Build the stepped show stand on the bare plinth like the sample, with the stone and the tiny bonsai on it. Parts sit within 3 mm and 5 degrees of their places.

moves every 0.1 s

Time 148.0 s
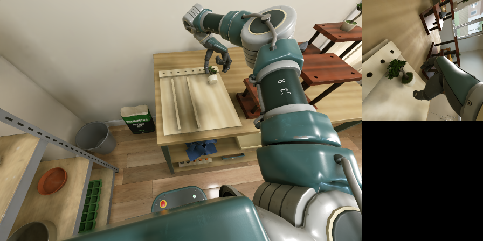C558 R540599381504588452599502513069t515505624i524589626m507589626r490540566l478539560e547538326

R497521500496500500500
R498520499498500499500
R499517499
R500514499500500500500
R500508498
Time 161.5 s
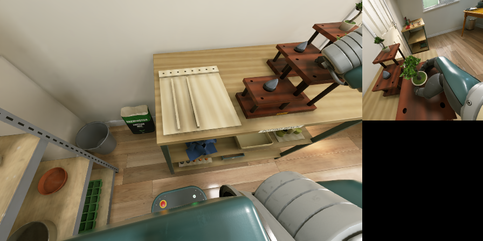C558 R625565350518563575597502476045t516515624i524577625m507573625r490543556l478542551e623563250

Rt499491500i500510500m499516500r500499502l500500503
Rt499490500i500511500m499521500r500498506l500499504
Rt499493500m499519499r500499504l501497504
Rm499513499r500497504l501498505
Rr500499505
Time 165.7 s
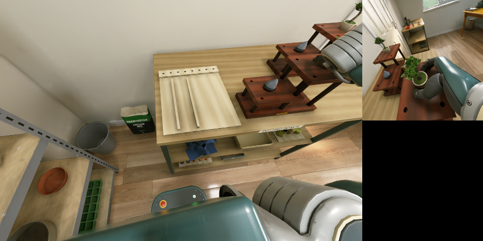C558 R625564350518563575597502475058t515509624i524583625m506583625r490540566l478539560e624554248

Rt500504500i500495500m500495500
Rt500504500i500495500m500495500
Rt500504500i500495500m500495500
Rt500504500i500495500m500495500
Rt500504500i500495500m500495500
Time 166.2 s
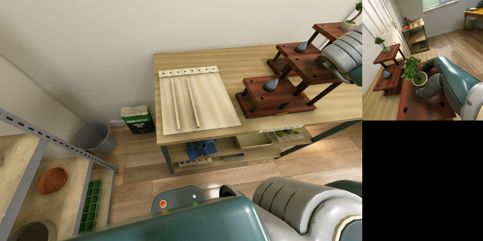C558 R625564350518563575597502475045t515515624i524575625m506576625r490540566l478539560e624554248

Rt500504500i500498500m500495500
Rt500499500i500501500m500495500
Ri500501500m500498500
Rt500506499i500496499l501500499
Rt501514498i499493499m500497499r500500497l501500497
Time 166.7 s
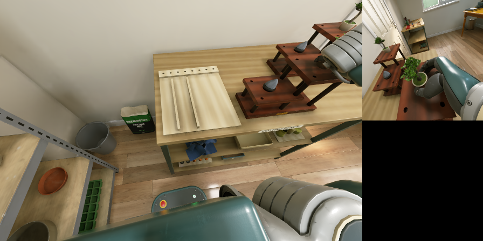C558 R625564350518563575597502476042t515515624i524574625m506572625r490540566l479539559e624554248

Rt501518497i499492499m500495498
Rt501515498m500494498r500500497
Rt501515498i499491499m500493498r500500497l501500497
Rr500500497
hold
Rr500500497l500500498
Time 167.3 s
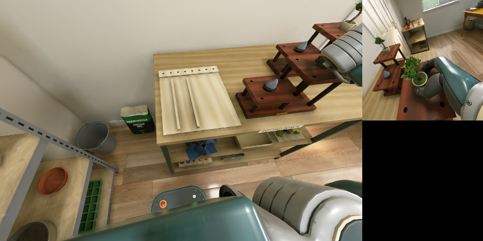C558 R625564350518563575597502476040t515517624i523573626m507571625r490540560l479539554e624554248

hold
hold
Rr500501498l500501498
hold
hold
Rr499501499l500501499
hold
hold
Rr500502499l500501499
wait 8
R499498500
R499497500
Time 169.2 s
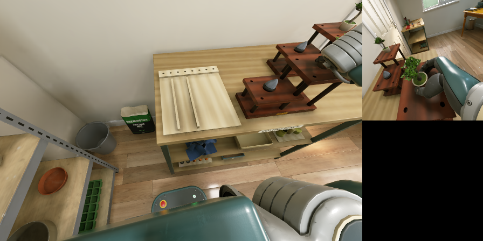C558 R625564350518563575597502476040t515517624i523573626m507571625r490543556l478542550e624554248

R499497500
hold
R499499500
R499501500
hold
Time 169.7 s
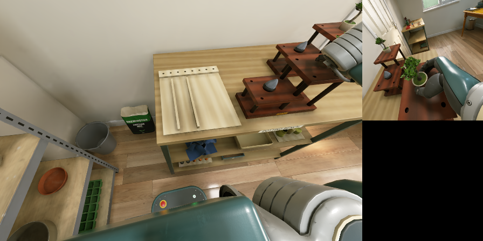C558 R625564350518563575597502476040t515517624i523573626m507571625r490543556l478542550e624554248

hold
hold
R500498498
hold
R500498498
R500499498
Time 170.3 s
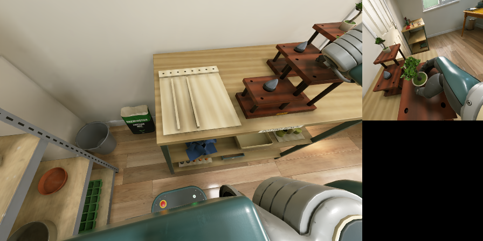C558 R625564350518563575597502476040t515517624i523573626m507571625r490543556l478542550e624554248

R500501499
Rt503515498m499493498
R499501499
hold
hold
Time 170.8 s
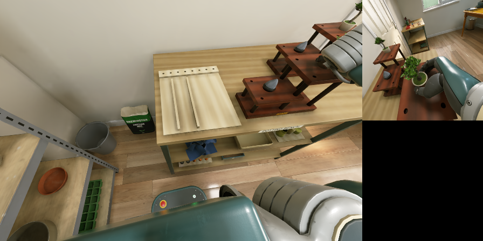C558 R625564350518563575597502476040t516517624i523573626m506571625r490543556l478542550e624554248

Rt500512499i500494499m500495499
Rt500504500i500498500m500498500
Rt500499500i500501500m500501500
Rt500499500i500502500m500501500
Rt500498500i500502500m500502500
R499499499t500498500i500503500m500503500
Rt500495500i500507500m500507500r500499502l500499501
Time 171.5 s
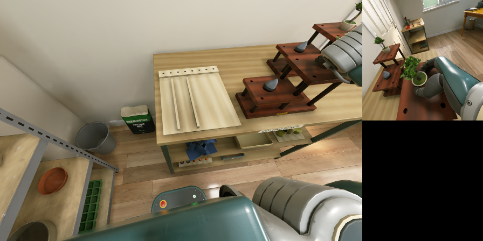C558 R625564350518564575597502476045t516514625i524576626m506573625r490543556l478542550e624554248

Rt500491500i500511500m500513500r500497503l501497503
Rt499490500i500512500m500514500r500498506l500499504
Rt499494500r500499504l501498504
Rr500500503l500499505
Rm500501500r500500502
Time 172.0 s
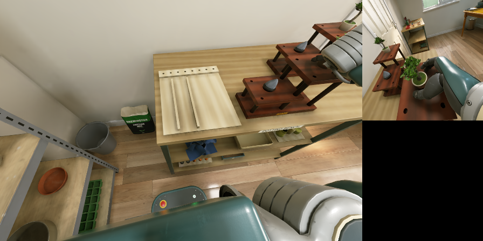C558 R625564350518563575597502475069t515505625i524589626m506589625r490540561l479539556e624554248

R499498498r500500502l500500503
R497493493r500500502l501500502
R496488486r500500502e500507492
R494484480r500500502
R494481477r500500502
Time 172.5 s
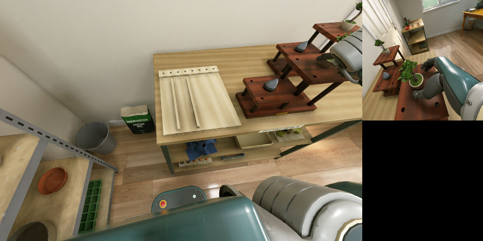C558 R624560345518563575597502476069t515505625i524589626m506589625r490540565l479539559e624556245

R492479474
R492479472
R492479470
R492479471
R493483477e500501488
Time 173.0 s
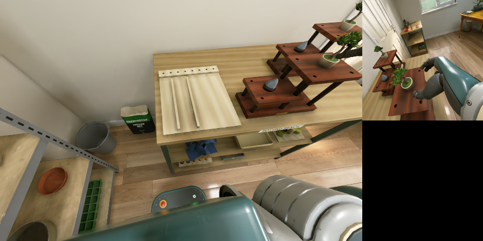C558 R620549331518563575597501476069t515505625i524589626m506589625r490540566l479539559e623559239

R495488483e500497488
R497494491
hold
hold
hold
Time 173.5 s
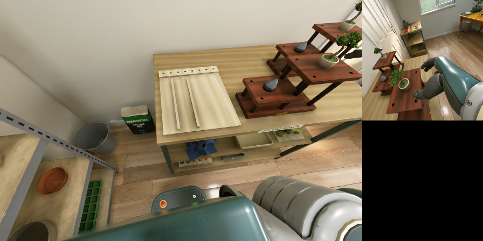C558 R619546326518563575597501476069t515505625i524589626m506589625r490540566l479539559e623558237

hold
R498499500
hold
hold
hold
hold
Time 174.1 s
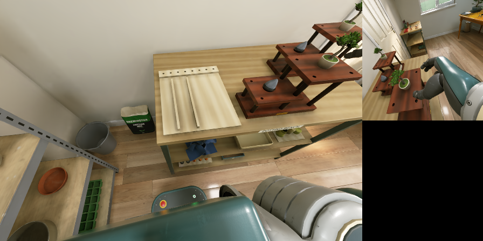C558 R619546326518563575597501476069t515505625i524589626m506589625r490540566l479539559e623558237

hold
hold
hold
hold
hold
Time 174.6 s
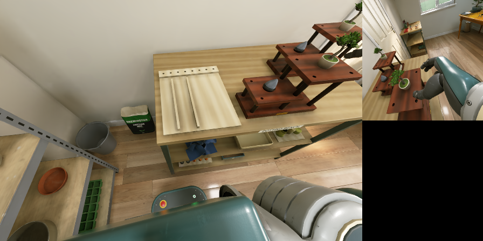C558 R619546326518563575597501476069t515505625i524589626m506589625r490540566l479539559e623558237

done
